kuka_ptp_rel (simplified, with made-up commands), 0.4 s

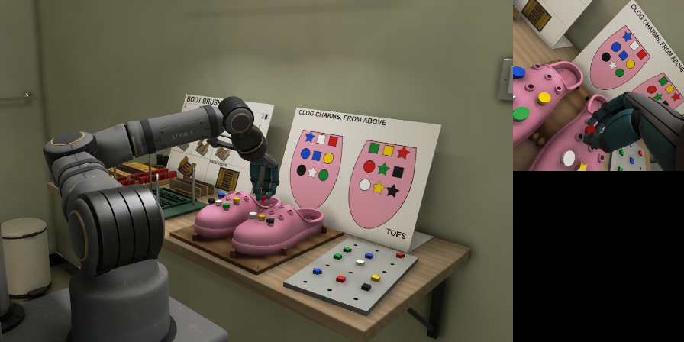R joints -83 84 -105 108 97 69 -29, 514 156 113, 0 0 -100, 100 0 0, 10, tips 13 26 105, 21 49 106, 5 49 105. Torso joints 532. Base. Camera -238 -530 420, 71 67 -24, 69 -72 3

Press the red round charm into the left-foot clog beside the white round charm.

PTP_REL {A1 0.14, A2 1.12, A3 0.72, A4 0.53, A5 1.44, A6 -0.25, A7 -0.44}
GRIP(0.0)
SET_torso({t1 -1.4})
